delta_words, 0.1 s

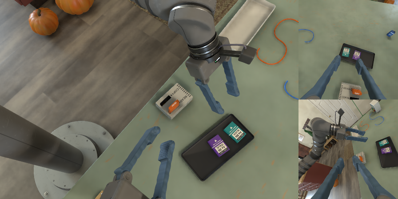R -12 474 104, 30 43 85, 64 57 -51, 27. L 153 589 235, 39 84 -37, -69 -1 -73, 48. Camera 759, -6 93 37, 100 7 0

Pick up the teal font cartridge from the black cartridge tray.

R right 0 tipaway 0 L right 42 down 50 near 33 tipaway 4 cw 2 tipleft 3
